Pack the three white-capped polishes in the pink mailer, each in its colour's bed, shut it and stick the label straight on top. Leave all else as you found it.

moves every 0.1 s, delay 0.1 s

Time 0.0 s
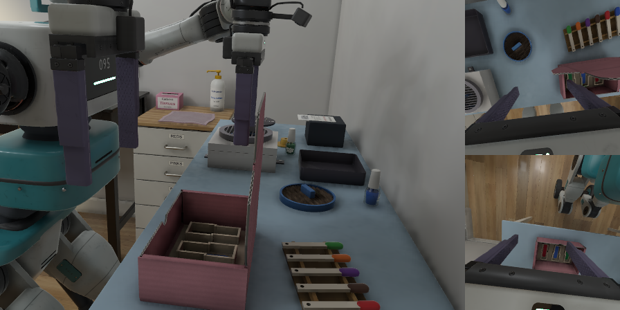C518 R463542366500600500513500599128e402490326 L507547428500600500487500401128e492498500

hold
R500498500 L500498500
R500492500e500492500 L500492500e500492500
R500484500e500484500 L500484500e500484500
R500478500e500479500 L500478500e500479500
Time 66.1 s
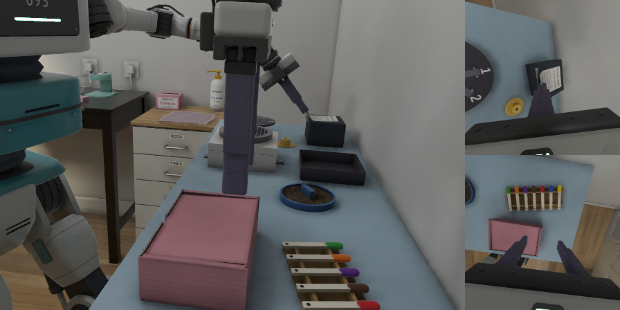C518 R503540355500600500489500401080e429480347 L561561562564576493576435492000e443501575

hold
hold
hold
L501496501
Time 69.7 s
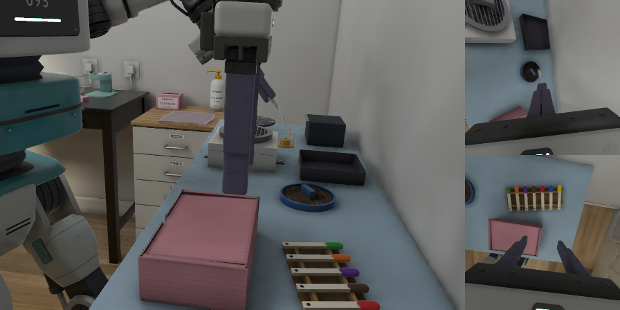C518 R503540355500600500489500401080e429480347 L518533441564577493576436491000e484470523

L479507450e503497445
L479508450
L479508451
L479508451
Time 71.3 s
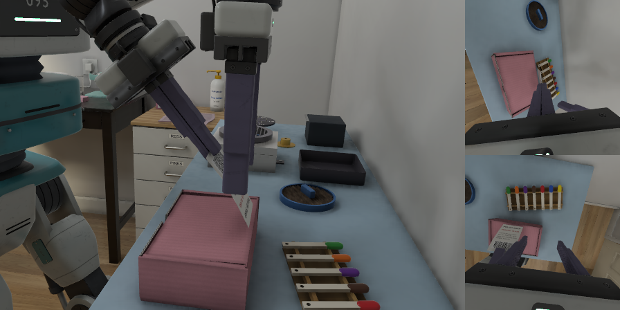C518 R503540355500600500489500401080e429480347 L495543384564577492576436490000e475476460

hold
R498507500500500500460 L498507498500501500500
R497515501500501500460 L496514496
R496523501500501500460 L496517497500501500500
R495525501500501500460 L497515499
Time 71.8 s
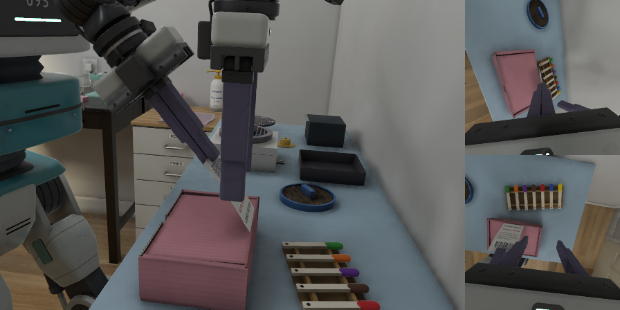C518 R502543355500600500488500401065e428481345 L494546383564577492576436490000e474477459

R496522500500501500472 L495514501
R497517501 L491513502
R498511506 L488513502
R499507513 L489512502
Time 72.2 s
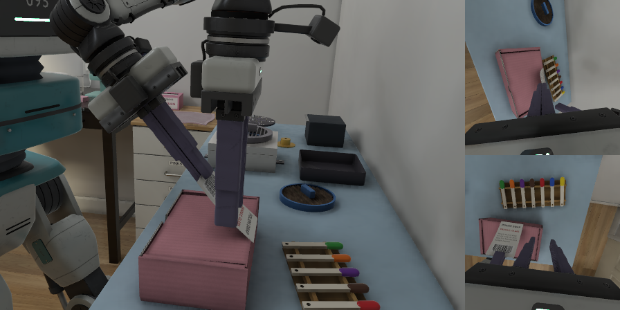C518 R501552355500600500487500401040e427485342 L492552383564577491576436489000e474480457

R499507522 L492512502
R499509530 L494513501
R499511535 L494513501
R499512537 L495512501
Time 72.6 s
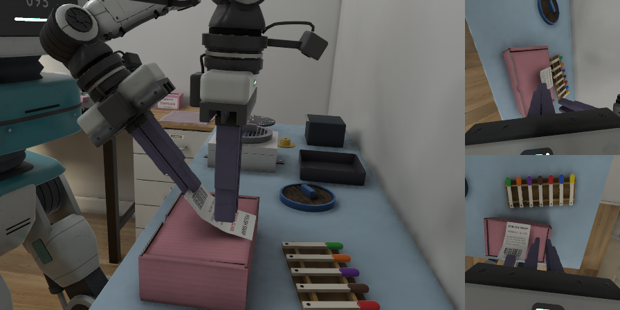C518 R500556364500600500487500401016e428486343 L488558384564577491576436489000e474483456

R499513535 L497511500
R499515532 L498511500
R499519522 L498510500
R500520513 L498508500500500500512
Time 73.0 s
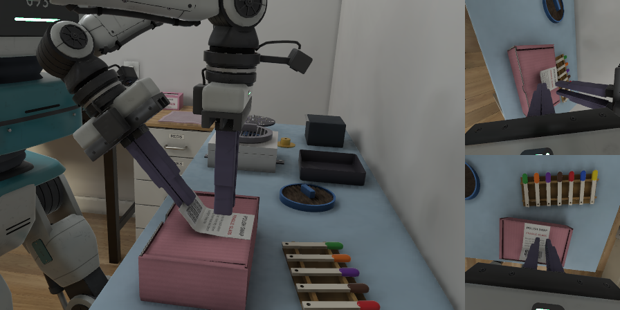C518 R499562380500600500487500401016e432488348 L486563384564577491576436489000e473486454

R500518506 L499504500
R500514502
R500508499
hold
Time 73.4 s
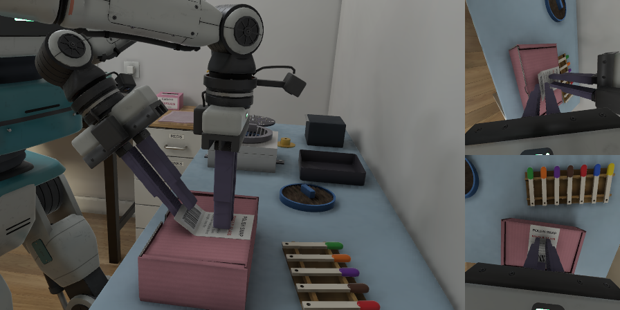C518 R499570383500600500487500401016e433492349 L486565384564576491576435489012e473487454

hold
hold
hold
hold
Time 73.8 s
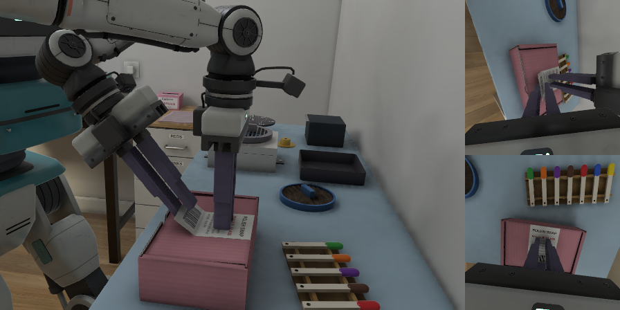C518 R499570383500600500487500401016e433492349 L486565384564577491576436489012e473487454

hold
L501501501
hold
hold
hold
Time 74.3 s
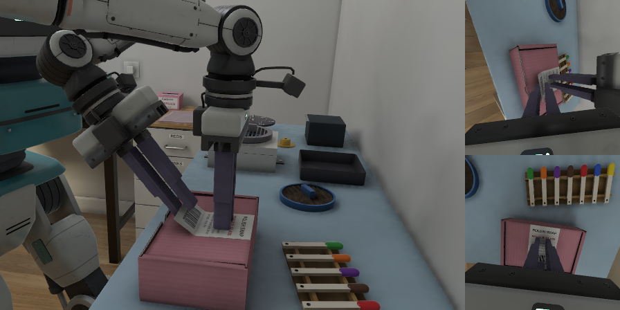C518 R499570383500600500487500401016e433492349 L486565385564577491576436489012e473487454

hold
L496494500
L491488501
L489486501
L491488501
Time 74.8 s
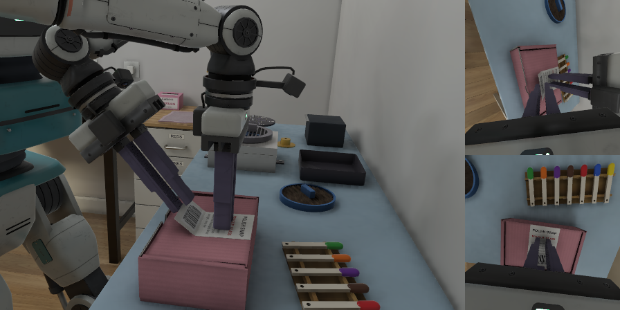C518 R499570383500600500487500401016e433492349 L484562385564577491576436489012e473485454

L504496500
L516504499500499500500
L517513499
L511519499
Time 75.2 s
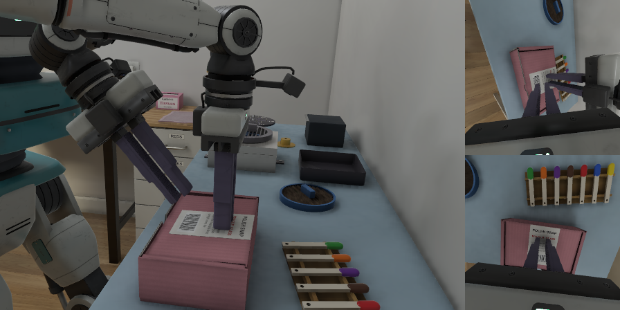C518 R499570383500600500487500401016e433492349 L485560385564576492576436490012e473484455

L503520499
L498517500
L498510500
hold
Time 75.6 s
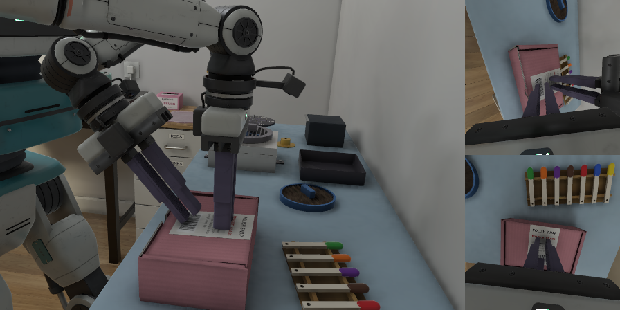C518 R499570383500600500487500401016e433492349 L487567385565576492575435490011e473488454

hold
L499497500
R500502500 L500486500
R500493500e499491501 L503471501
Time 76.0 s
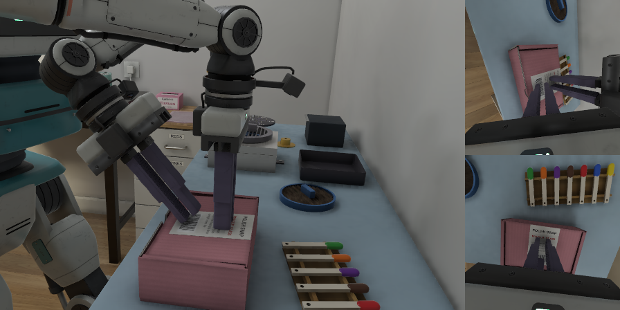C518 R499570383500600500487500401016e433492349 L487567385564576492576435490012e473488454

R500481498e498486500 L505462505
R498466494 L508459516
R494461486500500500534 L512460528500500500538
R488469472 L514464533
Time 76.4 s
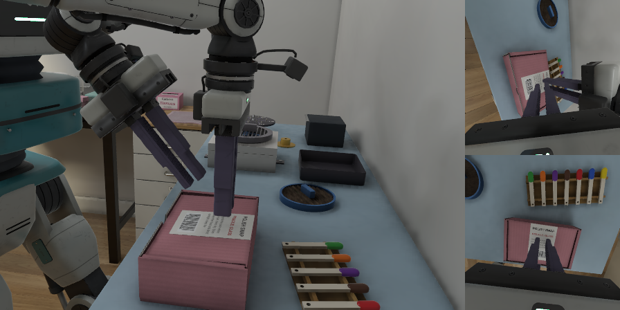C518 R499562382500600500487500401016e432487349 L489552388564576492576436490012e476479460

R483481460 L513470532
R484489463 L510478524
R489492475 L507485516
R495496488 L504492508
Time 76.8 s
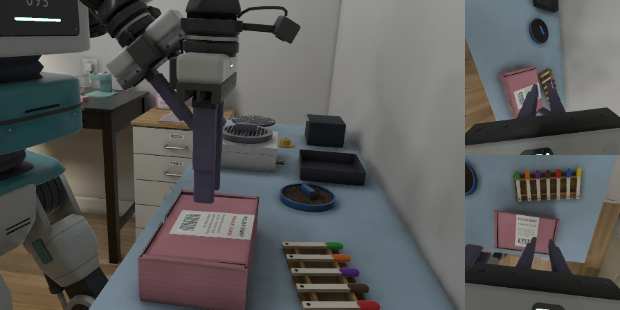C518 R493552368500600500487500401043e423482339 L494539401564576491576436490035e481470475

R498499496
hold
hold
hold
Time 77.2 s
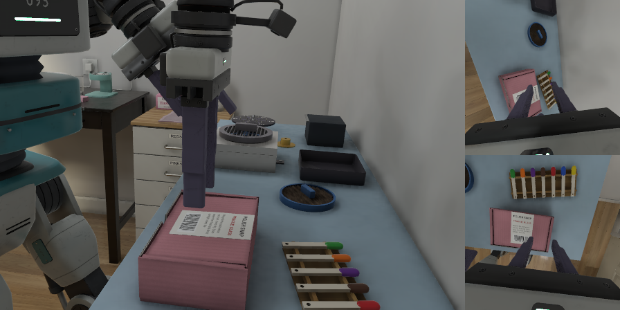C518 R491550365500600500487500401050e421482337 L495536403564576491576436490050e481469477

hold
hold
hold
hold
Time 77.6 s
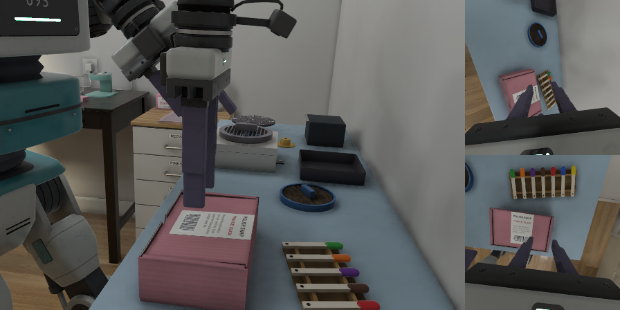C518 R491551365500600500487500401050e421482337 L495537403564576492576436490050e481469477

hold
hold
hold
hold
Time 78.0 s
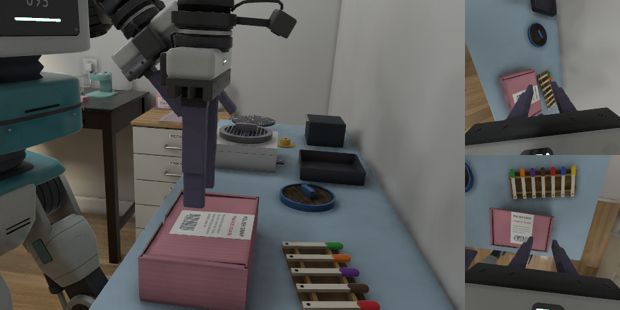C518 R491551365500600500487500401050e421482337 L495537403564576492576436490050e481469477

done
